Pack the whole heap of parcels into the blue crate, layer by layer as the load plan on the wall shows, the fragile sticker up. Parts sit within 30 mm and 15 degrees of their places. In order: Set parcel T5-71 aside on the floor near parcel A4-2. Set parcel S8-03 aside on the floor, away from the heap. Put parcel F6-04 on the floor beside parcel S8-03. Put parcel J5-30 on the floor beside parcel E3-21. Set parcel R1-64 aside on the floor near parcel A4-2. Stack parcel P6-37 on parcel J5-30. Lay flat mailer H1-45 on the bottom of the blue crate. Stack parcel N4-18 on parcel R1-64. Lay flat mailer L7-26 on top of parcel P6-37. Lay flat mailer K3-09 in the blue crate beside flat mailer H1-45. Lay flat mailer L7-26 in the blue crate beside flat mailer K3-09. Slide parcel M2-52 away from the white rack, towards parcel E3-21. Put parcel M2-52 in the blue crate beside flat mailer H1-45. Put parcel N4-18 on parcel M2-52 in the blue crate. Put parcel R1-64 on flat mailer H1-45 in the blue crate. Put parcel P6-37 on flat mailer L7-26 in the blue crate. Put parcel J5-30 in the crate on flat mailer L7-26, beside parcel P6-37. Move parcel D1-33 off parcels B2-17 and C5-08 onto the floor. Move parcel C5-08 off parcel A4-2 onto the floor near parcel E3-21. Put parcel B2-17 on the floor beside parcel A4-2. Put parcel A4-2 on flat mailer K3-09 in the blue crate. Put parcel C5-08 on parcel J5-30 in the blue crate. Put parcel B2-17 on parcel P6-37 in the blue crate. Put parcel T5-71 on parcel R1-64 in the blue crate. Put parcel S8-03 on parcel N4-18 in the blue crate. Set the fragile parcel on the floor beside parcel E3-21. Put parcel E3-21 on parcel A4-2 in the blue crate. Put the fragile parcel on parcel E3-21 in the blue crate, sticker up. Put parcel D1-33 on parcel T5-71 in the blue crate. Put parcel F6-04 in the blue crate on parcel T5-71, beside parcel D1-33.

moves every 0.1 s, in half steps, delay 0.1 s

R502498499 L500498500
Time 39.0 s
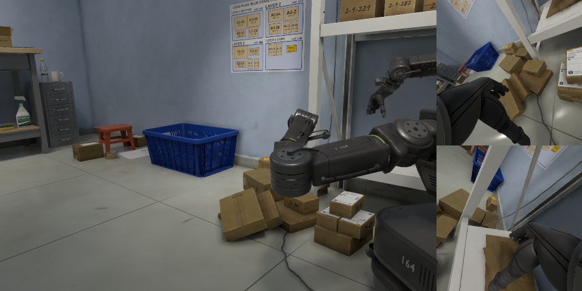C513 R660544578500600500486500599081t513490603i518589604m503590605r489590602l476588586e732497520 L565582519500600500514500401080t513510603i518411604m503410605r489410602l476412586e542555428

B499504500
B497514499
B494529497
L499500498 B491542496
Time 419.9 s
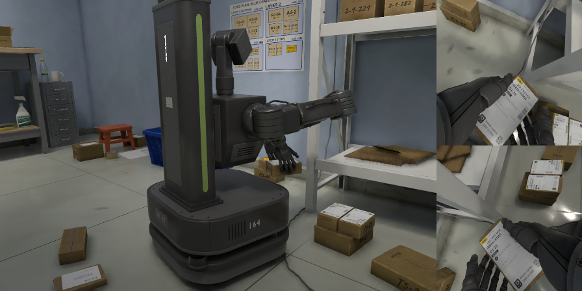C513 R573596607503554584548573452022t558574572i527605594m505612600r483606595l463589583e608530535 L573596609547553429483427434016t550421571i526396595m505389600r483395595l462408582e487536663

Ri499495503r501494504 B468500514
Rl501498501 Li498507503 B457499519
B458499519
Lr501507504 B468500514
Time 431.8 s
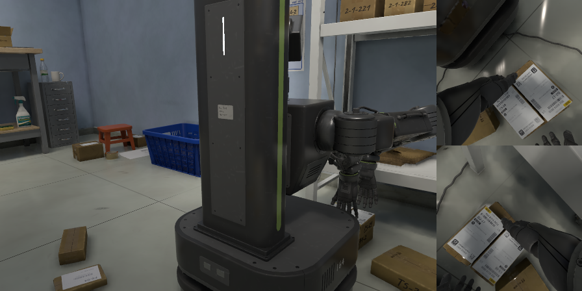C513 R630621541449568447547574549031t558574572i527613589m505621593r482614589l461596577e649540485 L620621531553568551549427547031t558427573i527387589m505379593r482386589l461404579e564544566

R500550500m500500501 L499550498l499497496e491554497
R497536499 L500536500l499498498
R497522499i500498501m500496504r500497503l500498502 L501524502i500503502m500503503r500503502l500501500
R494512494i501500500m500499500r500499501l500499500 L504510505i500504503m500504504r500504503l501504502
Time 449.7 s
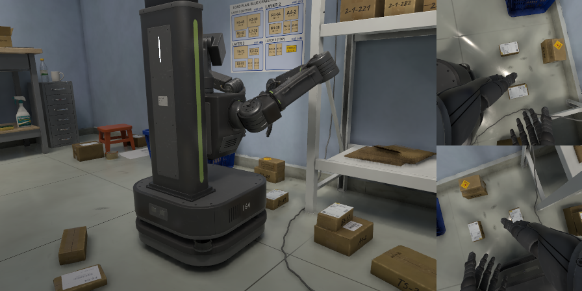C513 R549559630423555532559581502031t558574573i528613589m505621593r482614589l461596578e596497553 L546559631583555493551419471030t557426573i528387588m505378593r482385589l460403577e461500670

B476465417
B476466419
B478468423
B479470428
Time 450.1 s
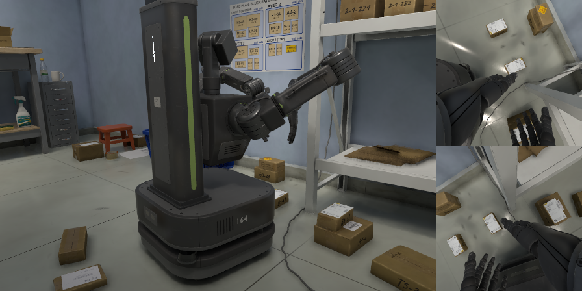C513 R569559594433555550557581488031t558574573i528613589m505621593r482614589l461596578e596497508 L566559596579555473543419459030t557426573i528387588m505378593r482385589l460403577e493500654

B481472434
B483475441
B485478448
B488481457
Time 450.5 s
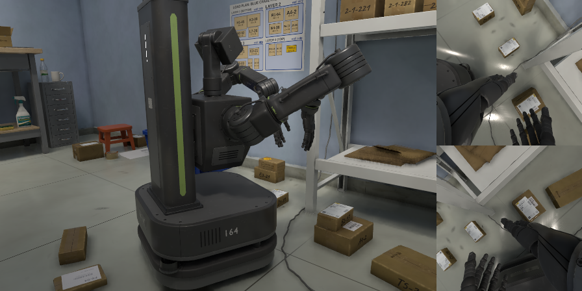C513 R577559564443555561554581477031t558574573i528613589m505621593r482614589l461596578e588497473 L575559566573555459534419452030t557426573i528387588m505378593r482385589l460403577e516500636

B491485466
B493490475
B496494485
hold
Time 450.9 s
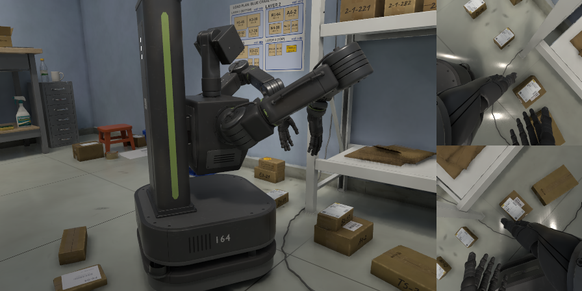C513 R580559549449555566552581472031t558574573i528613589m505621593r482614589l461596578e580497455 L578559551569555452530419449030t557426573i528387588m505378593r482385589l460403577e526501624

hold
hold
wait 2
R511502501 L511502501
R527504499 L527506499
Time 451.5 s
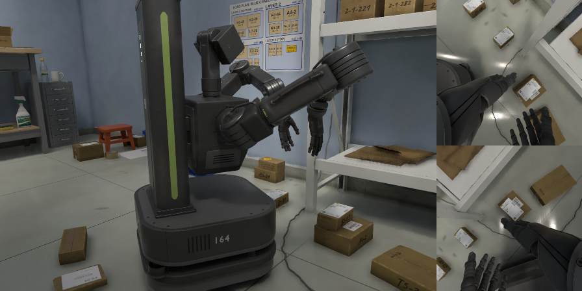C513 R580559548450555567552581472031t558574573i528613589m505621593r482614589l461596578e580497453 L578559550568555452530419449030t557426573i528387588m505378593r482385589l460403577e527501623

R557512500500502500500 L557512500
R584516499 L584516499500502500500
R609522499502504499500 L610522501
R624526498e528542520 L625526500500504500500
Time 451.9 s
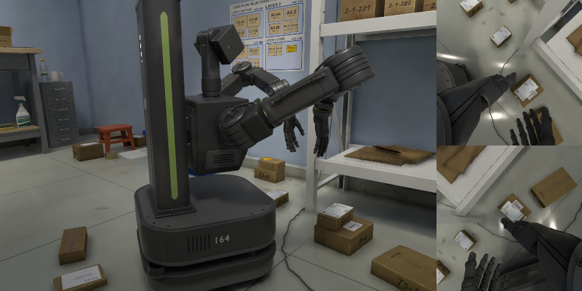C513 R586561548450555567552581472031t558574573i528613589m505621593r482614589l461596578e581500453 L585561550568555452530419449030t557426573i528387588m505378593r482385589l460403577e530503622

R628530499 L629530501
R624536498499504498500 L625536500
R603554499 L604554501501502497500e550542462
R578576499 L578576501e544548468
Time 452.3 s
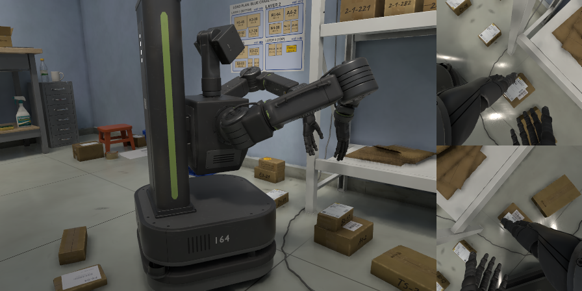C513 R606565548450554568551581472031t558574573i528613589m505621593r482614589l461596578e586507456 L604565550567556451529419449030t557426573i528387588m505378593r482385589l460403577e539508617

R548602499 L547600501e537554477
R523620501 L523620501e531562485
R508632499 L508632499e528568489
R502636499 L502636499e526572489
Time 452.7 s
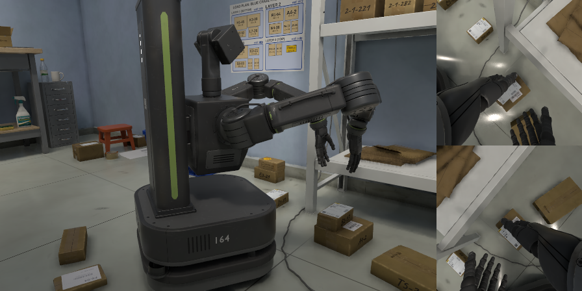C513 R616579548451555568551581471031t558574573i528613589m505621593r482614589l461596578e590516460 L614579550567555450528419448030t557426573i528387588m505378593r482385589l460403577e545516612

R499634498 L498634501e523572488
R498624501 L496624501
R498600501 L496600501
R498572501 L497572499
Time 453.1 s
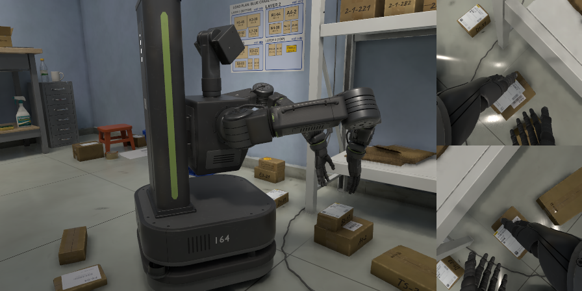C513 R616599548451555568551581471031t558574573i528613589m505621593r482614589l461596578e592526463 L614599550567555450528419448030t557426573i528387588m505378593r482385589l460403577e549527611

R499542498 L497542499
hold
hold
R498500501
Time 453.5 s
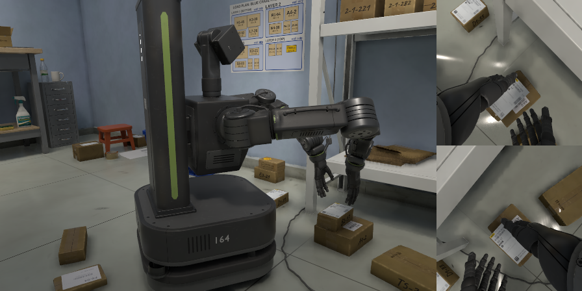C513 R616609548452555568551581471031t558574573i528613589m505621593r482614589l461596578e593531465 L614609550567555450528419448030t557426573i528387588m505378593r482385589l460403577e550532610

hold
hold
hold
R500526500 L500528500
R502552499 L500554500
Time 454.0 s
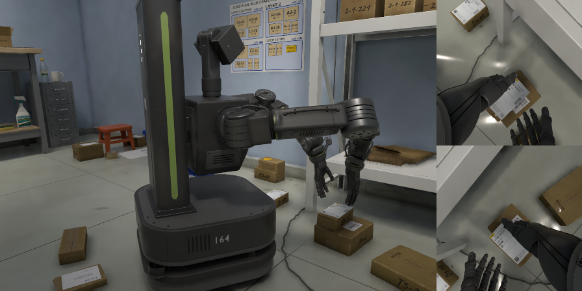C513 R616609548452555568551581471031t558574573i528613589m505621593r482614589l461596578e593531465 L614609550567555450528419448030t557426573i528387588m505378593r482385589l460403577e550533610

R501566497 L500568500
R501566497 L500566500
R499562498 L498562501
R500562500e500540519 L498562501
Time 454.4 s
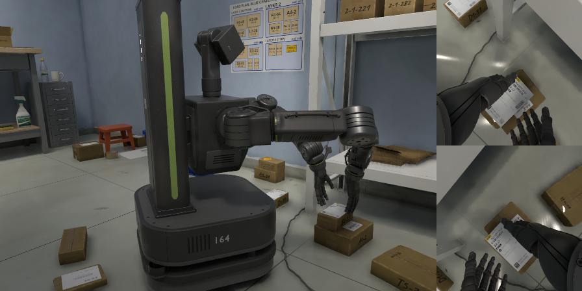C513 R616618548451555568551581471031t558574573i528613589m505621593r482614589l461596578e593537467 L614619550567555450528419448030t557426573i528387588m505378593r482385589l460403577e551538608

R498552501e500532519 L498552501e501548491
R498540501i500498501m500497502r500498501l500498501 L500540500i499503502m500503503r500503503l500498497e497544497
R497522503i499500500m500499501r500500499l500499500 L501522497i499503503m500504503r500504503l501502501e499532496
R494510506i499498502m500496503r501498502l501498502 L504510494500498500500i499506505m500505504r500505504l501504503e499520496
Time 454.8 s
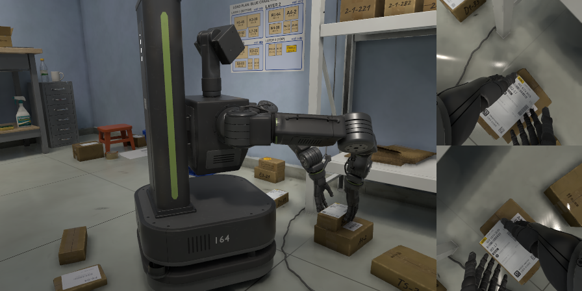C513 R616626548451555568551581471030t558574573i528612589m505620594r482613590l461595578e594542469 L614626550567555450528419448029t557426573i527388590m505380594r482387590l460403577e551545607

R492502507t499500500i499494504m500493505r501493505l502495504 L506502492i499506504m500506504r500505504l501504503
R492500507i499491506m500490507r501490508l502493505 L506500492m500505504r501505503l501504502
Rt499501500i499492506m500489507r501491506l502494504 Li500501500m500502501r500501501l499495495
Rt497502499i499491505m500490506r501492505l501494504 L505498496t498499500i500503502m500504503r501503502l499496496
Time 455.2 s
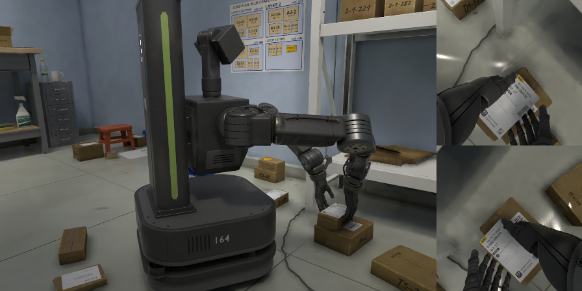C513 R615627548452555568551581471024t557574573i526606593m505614599r483608594l462591582e594542470 L615628549567556451529420448024t557426573i526393593m505385598r483392594l462409583e551547606

Rt501500500i500499501m499499501r500498501l500499501 Lt497498499i499506504m500507505r501506504l499498498
Ri500501499 Li499508505m500509506r501509505l500501500
R494498506 Lt497498499i499510506m500509505r501509505l500501500
Lt496498499i499509505m500508504r501509505l500500499
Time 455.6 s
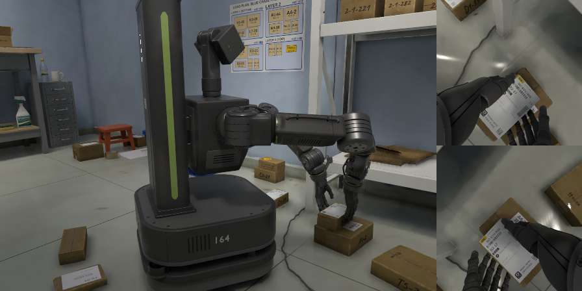C513 R616627548452556568552580470024t558574573i526607593m505615599r483608594l462590582e594542470 L615628549567556452529420448020t555424572i526396595m505387600r483393595l462409582e551547606

Lt497498499i498508504m500508504r501509505l500500499
Rm500496502r501496502 Lt497498499i498508504m499509505r501510505l500498498
Ri501496503r501495503 Li498506503m499508504r500508504l499497497
R494488506i501495503m500495503 L504486492t504503501i500496498m500497498r500498499l500499498
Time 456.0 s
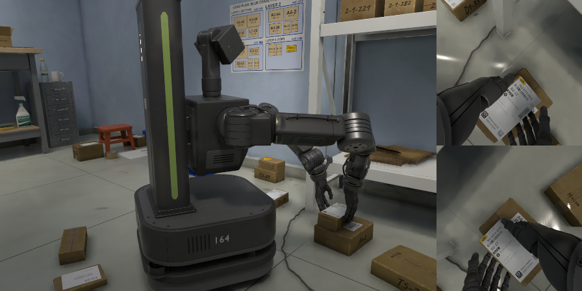C513 R616627548452556567552580470025t558574573i526608592m504616598r482609593l462591581e594542471 L615628549567557452529420447014t551422571i526399597m505390602r483396597l463410583e551547606

R494476506m500494503r501494504l500497502 L504474492t506504502i500494497r500497498l500500499
R494450506i501495503m500494503 L504450494t506504502i500495497m500497498r500497499l500500499
R493428504i500496503m500495503r501494504l500497502 L503426497l500503501
R490410508i500496503m500495503 L499408498r500502501l500501499
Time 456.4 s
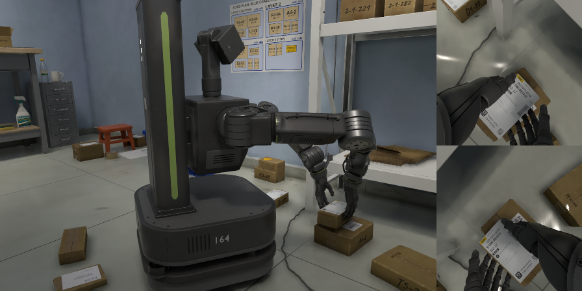C513 R616623549452556567552580470023t558574573i527605594m505613599r483607594l462590582e594540470 L615624549567556451529420447024t557426573i526392593m505385598r483391594l462409582e551546606

R482404510503502503500l500497501 L492402503497502497500l500503500
R460420520503506503500r500494504e499464485 L471418514497506497500i500502501m500502502r500503502l500501498e477446539
R437446532503510503500i500497501m499496503e496450508 L447444524497510497500m500503502r500504503l500502498
R412470544503512501500e496456520 L422470537497512499500i500504502m500504503
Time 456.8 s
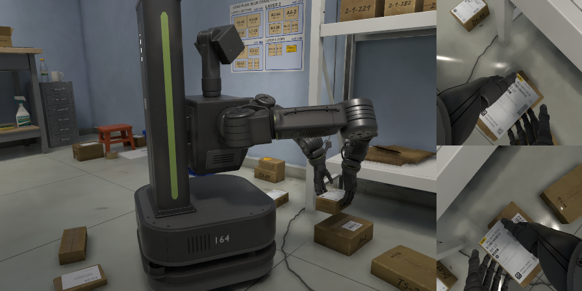C513 R613611550453556568551580470022t558574573i527605595m505612599r483606595l462589583e593532467 L612611550566556450528420447025t557426573i526392592m505384598r482390593l462408580e550538610

R393486553503516501500e498468530 L404486547497514499500i500504503m500505503r501506504l500503501
R381494559503516503500i500498501l500499501e498482539 L391492552497516499500i500504503m500506504r501507504l500501501
R375496561503518503500e499492547 L386496555497518499500i500505503r501507504
R372498564503518503500i500499501r501495502e497490560 L383498554497518499500i500505503m500506504r501507504l500502502
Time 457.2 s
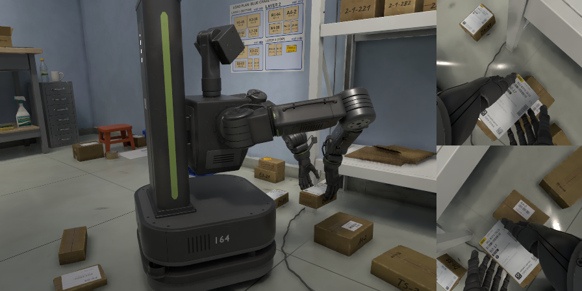C513 R598608557459556572549580465022t558574573i527604595m504612600r483606596l462589583e593525470 L598608558562556446524420445024t557426573i527393593m505385598r483392594l462409580e542533622

R374498564503518503500 L385498553497518499500r500507504l500503503
R384510558503516503500l501499500 L396512548496518499500i499504503m499506503r500507504l500504503
R401528550503514503500i499498501e496528569 L412530540496514499500m499506503r500507504l500503503
R426560538l501499501e503570546 L437558525496510499500
